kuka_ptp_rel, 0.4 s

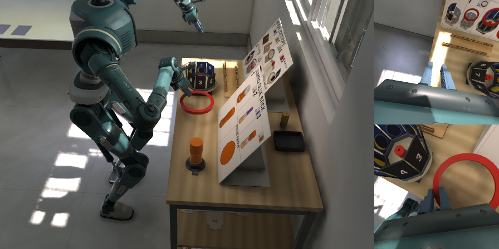R joints 55 42 -77 129 -136 78 46, 386 -66 75, 37 29 -88, 61 -79 0, 15. L joints 67 79 -64 130 -114 77 51, 434 319 187, 49 2 -87, 1 -100 -2, 20. Torso joints 388. Base. Camera 428 -1404 1087, -2 74 -67, 100 4 2

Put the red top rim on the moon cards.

R: PTP_REL {A1 10.00, A2 -10.36, A3 4.47, A4 -2.59, A5 13.14, A6 6.33, A7 -5.16}
R: GRIP(11.8)
L: PTP_REL {A1 0.07, A2 -0.01, A3 0.05, A4 -0.03, A5 0.10, A6 0.07, A7 -0.05}
